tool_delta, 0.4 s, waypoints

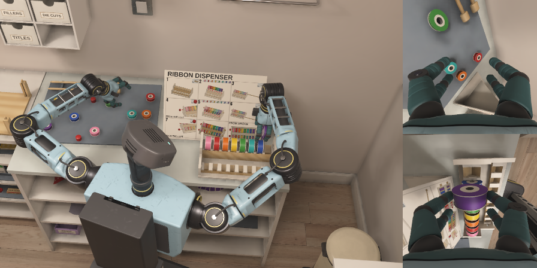R 268 1369 1145, -5 100 1, -8 1 -100, 52, tips 19 -34 131, 19 35 132, -19 42 131, -19 -42 131. L -314 1412 1379, 35 76 54, 48 -65 59, 66, tips 18 41 131, 19 -41 131, -19 -41 132, -19 41 131. Base. Camera 1544, 2 77 64, 100 -2 0

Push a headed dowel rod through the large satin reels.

R522503539499506499485t500508499i500487499m500500500r500500500 L605472520517520464499t500500500i500500500m500500500r500500500 B500500500
